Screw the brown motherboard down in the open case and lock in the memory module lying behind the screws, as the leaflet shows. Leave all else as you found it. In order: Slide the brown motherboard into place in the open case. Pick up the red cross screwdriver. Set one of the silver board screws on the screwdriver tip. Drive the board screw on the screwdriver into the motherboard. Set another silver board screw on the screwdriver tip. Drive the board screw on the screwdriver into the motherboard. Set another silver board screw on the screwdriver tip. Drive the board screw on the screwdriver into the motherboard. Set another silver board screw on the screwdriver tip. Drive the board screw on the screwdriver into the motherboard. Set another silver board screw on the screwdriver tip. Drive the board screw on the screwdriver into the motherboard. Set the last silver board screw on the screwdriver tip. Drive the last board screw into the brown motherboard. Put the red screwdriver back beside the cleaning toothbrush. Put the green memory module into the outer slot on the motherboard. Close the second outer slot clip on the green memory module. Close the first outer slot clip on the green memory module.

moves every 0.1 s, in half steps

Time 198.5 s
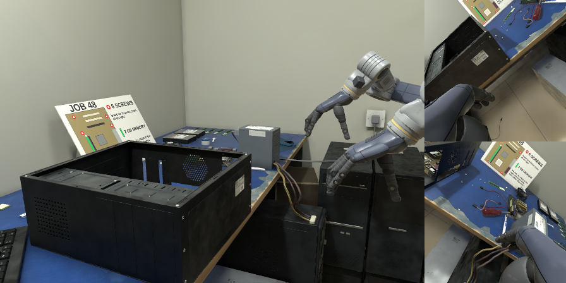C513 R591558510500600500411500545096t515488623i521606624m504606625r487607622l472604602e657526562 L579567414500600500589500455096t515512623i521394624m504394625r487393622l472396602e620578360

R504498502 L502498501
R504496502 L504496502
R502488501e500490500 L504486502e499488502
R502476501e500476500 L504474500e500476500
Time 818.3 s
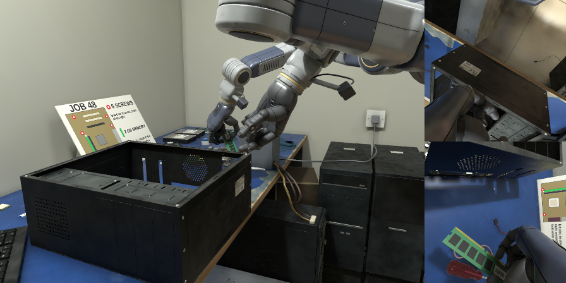C513 R514565522537582545410543496013t517526607i518566608m506544566r490542559l478540553e581488542 L518539414419539456493419441016t515475624i515431626m506457575r490460566l479461559e517483359

R468498461500490500500e463508481 B500500476
R467498460499490502500e463508481 B500500476
R468498458499490502500e460504477 B500500475
R468498461500490500500 B500500475
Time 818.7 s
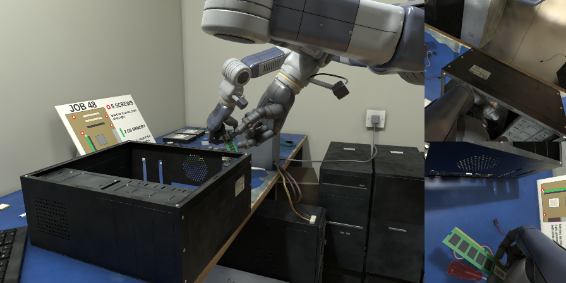C513 R514565522537582544410543496013t517526607i518566608m506544566r490542559l478540553e582489541 L517539422416539462489419442016t515475624i515431626m506457575r490460566l479461559e513483367

R468498461500490500500 B500500475
R468498458500490500500 B500500475
R469498459500490500500 B500500475
R468498461500490500500 B500500476
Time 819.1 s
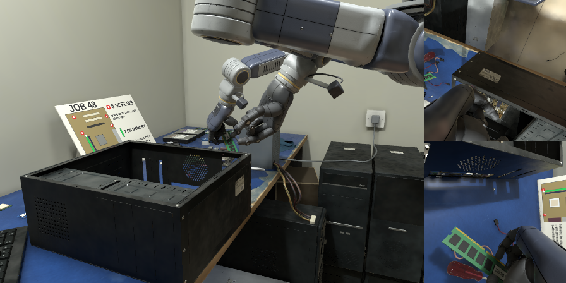C513 R514565522537582544410543496013t517526607i518566608m506544566r490542559l478540553e583490539 L518539430413539469484419443016t515475624i515431626m506457575r490460566l479461559e509483376

R468498461501490503500 B500500476
R468498461501490503500e464500474 B500500475
R468498461500490500500 B500500475
R470498462500490500500 B500500476
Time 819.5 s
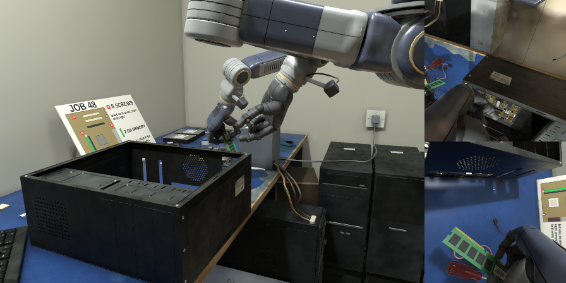C513 R513565522537582545410543496013t517526607i518566608m506544566r490542559l478540553e585491537 L519539438411539476480419444016t515475624i515431626m506457575r490460566l479461559e506483384

R470500462500490500500 B500500476
R470500462500490500500 B500500476
R470498462499490502500 B500500477
R470498462499490502500e466500473 B500500477
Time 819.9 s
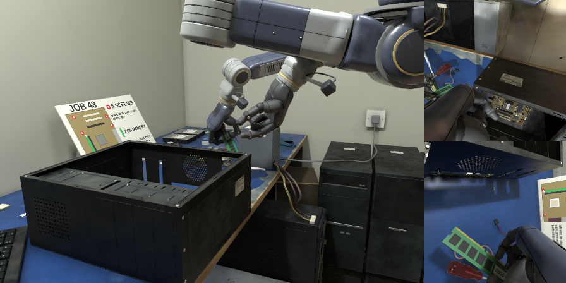C513 R514565522536582544410543496013t517526607i518566608m506544566r490542559l478540553e587493535 L520539445410539482476419446016t515475624i515431626m506457575r490460566l479461559e504483393

R472498463500490500500e466500473 B500500477
R471498465500492500500 B500500478
R471500465499492502500 B500500478
R471500465502490501500 B500500478
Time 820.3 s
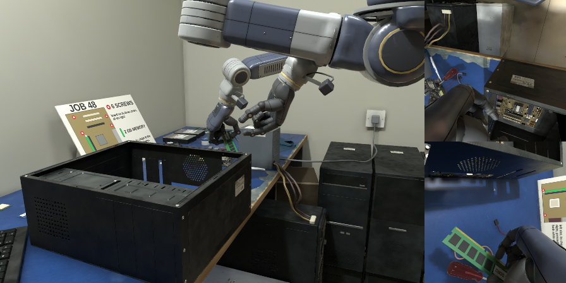C513 R513565521537582544410543496013t517526607i518566608m506544566r490542559l478540553e588494532 L522539452409539489472419448016t515475624i515431626m506457575r490460566l479461559e502483401

R473498466502490501500 B500500478
R475498466500492500500 B500500479
R475498466499492502500 B500500480
R475498466499492502500e474498475 B500500480
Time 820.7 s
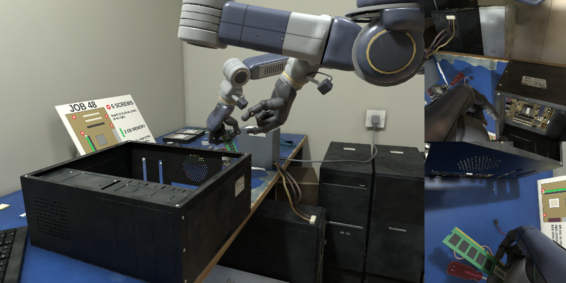C513 R513565522537582545410543496013t517526607i518566608m506544566r490542559l478540553e589495529 L525539458408539494469419449016t515475624i515431626m506457575r490460566l479461559e501483409

R475498469500492500500 B500500480
R477498470500492500500 B500500481
R477498470500492500500 B500500482
R478498473500492500500 B500500482
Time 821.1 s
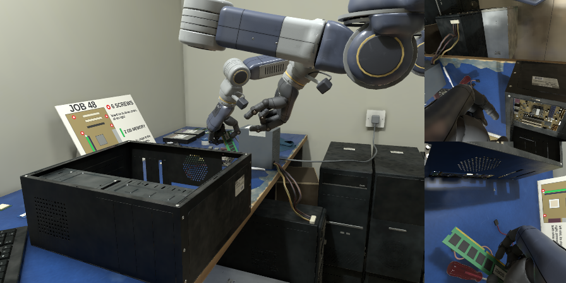C513 R513565521537582545410543496013t517526607i518566608m506544566r490542559l478540553e590495526 L527539464408539500466419452016t515475624i515431626m506457575r490460566l479461559e501483416

R478498473500494500500 B500500482
R478500473499494502500 B500500483
R480500474501494503500 B500500484
R482498475502494501500 B500500484
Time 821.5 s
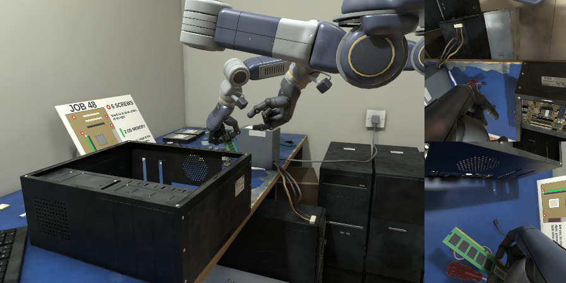C513 R513565522536582544409542496013t517526607i518566608m506544566r490542559l478540553e591497523 L530539469408539505463419453016t515475624i515431626m506457575r490460566l479461559e501483423

R482498475500494500500 B500500485
R483498476500494500500e481502481 B500500485
R484498478500494500500e482498479 B500500486
R484500478500494500500 B500500487
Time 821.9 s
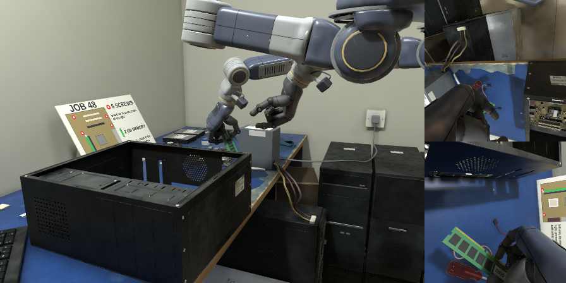C513 R513565522537582545410543496013t517526607i518566608m506544566r490542559l478540553e592497520 L532539473408539509461419455016t515475624i515431626m506457575r490460566l479461559e501482429

R486500479500494500500 B500500488
R487498482 B500500488
R489498483500496500500 B500500489
R489498483500494500500 B500500490
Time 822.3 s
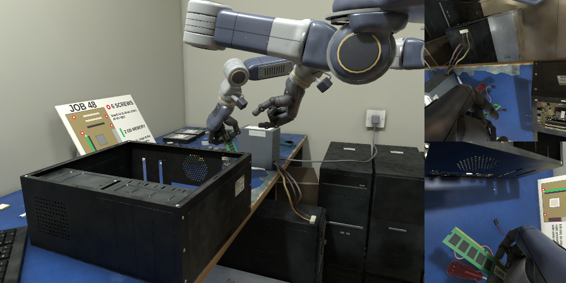C513 R513565522537582544410543496013t517526607i518566608m506544566r490542559l478540553e593498518 L534539476409539512460419457016t515475624i515431626m506457575r490460566l479461559e501483433

R490498486 B500500490
R490498484499496502500 B500500491
R491498486 B500500492
R492498489502498501500 B500500493
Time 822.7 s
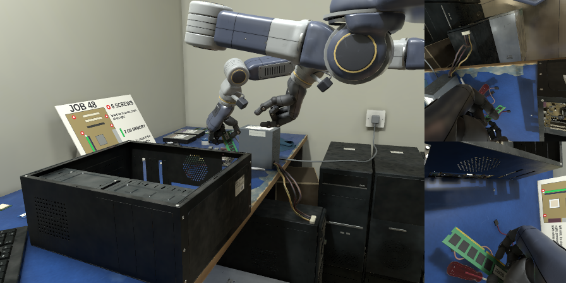C513 R513565521537582544410543496013t517526607i518566608m506544566r490542559l478540553e593498516 L536539479409539515458419458016t515475624i515431626m506457575r490460566l479461559e502483436

R494498490502496501500 B500500493
R497498489 B500500494
R497498492 B500500495
R497498494500498500500 B500500496
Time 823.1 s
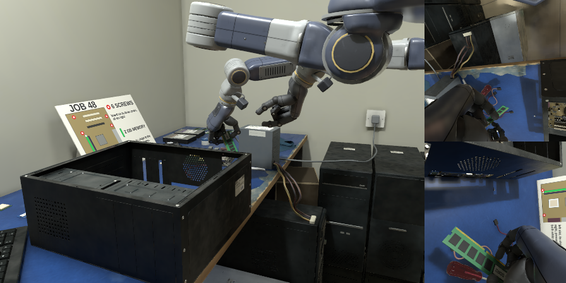C513 R513565522537582545410543496013t517526607i518566608m506544566r490542559l478540553e594499515 L537539481410539517457419459016t515475624i515431626m506457575r490460566l479461559e502483438

R497498494 B500500496
R499500493
B500500498
R502498496
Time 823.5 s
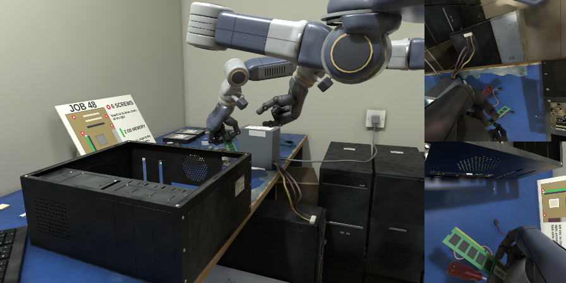C513 R513565522537582545410543496013t517526607i518566608m506544566r490542559l478540553e594499514 L537539481410539518457420459016t515475624i515431626m506457575r490460566l479461559e502483439

hold
R503498499
hold
hold
R506496501499510506500 L496514512496512507500
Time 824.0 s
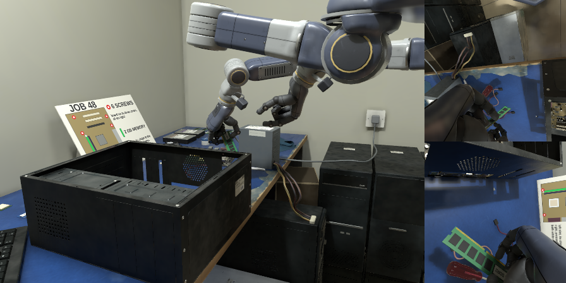C513 R513565521537582544409542497013t517526607i518566608m506544566r490542559l478540553e594499514 L537539482410538519457419460016t515475624i515431626m506457575r490460566l479461559e502483440

R510496503496522512500 L490532524494524515500
R510496503496526516500 L485544533493530519500
R510494503496526516500 L483548536491534522500
R512494504495526513500 L481550537490536524500
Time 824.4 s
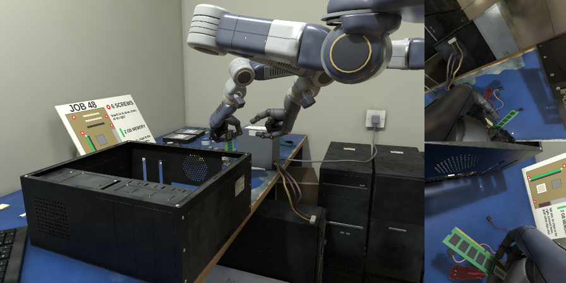C513 R515564522535587535406532514013t517526607i518566608m506544566r490542559l478540553e597498518 L533549490411526538463410475016t515475624i515431626m506457575r490460566l479461559e503484442

R511496501495526513500 L481550537491536522500
R511496501497526514500 L480550539491538522500e502504505
R510494503497526514500 L478548538492536520500e505498507
R510494503497526514500 L473536535494526515500e497500496
